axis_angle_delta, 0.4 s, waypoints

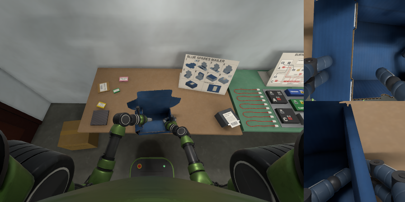R 470 -142 846, 75 -7 -66, -3 -100 7, 3, tips 0 -10 142, 12 10 146, -12 10 146. L 401 56 962, 28 -13 -95, 5 -99 16, 60, tips 0 38 146, 12 -37 146, -12 -42 146. Base. Head 0 60. Camera 95 1 1771, 50 0 -87, 0 -100 0

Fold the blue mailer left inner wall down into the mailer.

right position: -0.2 0.1 -0.7; rotation: 0.32 -0.92 0.23 1.3; gripper: 0.0; thumb: 0.0 1.3 -0.6; index: 0.0 -1.7 -0.7; middle: 0.0 -1.6 -0.7
left position: 1.6 -2.3 -3.1; rotation: -0.95 -0.06 -0.31 4.6; gripper: 4.5; thumb: 0.0 -1.0 -0.2; index: 0.0 0.8 -0.1; middle: 0.0 0.6 -0.1
base: 0.0 0.0 0.0
